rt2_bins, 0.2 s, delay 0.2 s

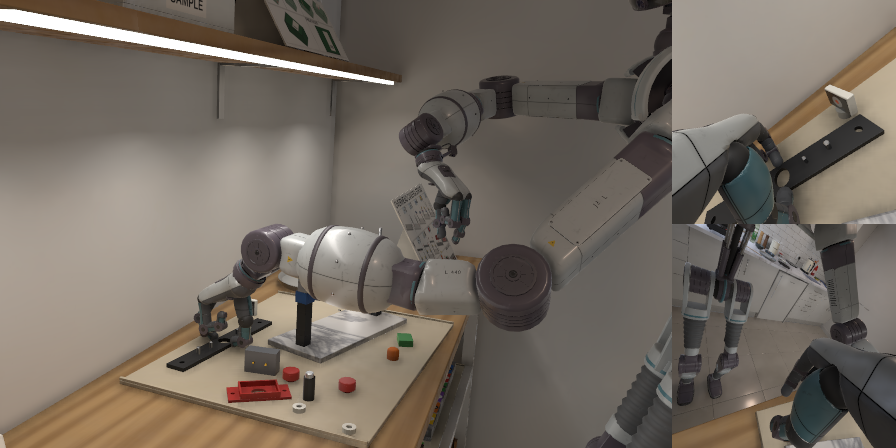R 476 -17 1032, 0 0 -100, -69 72 0, 17, tips 22 32 153, 23 84 154, 9 54 92. L 864 364 828, 0 1 -100, -99 16 0, 19, tips 24 -30 134, 26 -84 135, 9 -54 81. Base. Camera 303 1468 1327, 28 -94 -19, -95 -30 5

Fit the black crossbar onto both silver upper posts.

0 128 128 128 128 128 128 219 128 128 128 128 128 128 128 128 128 128 128 142 128 128 128 247 128 128 128 128 128 128 128 128 128 128 128 128
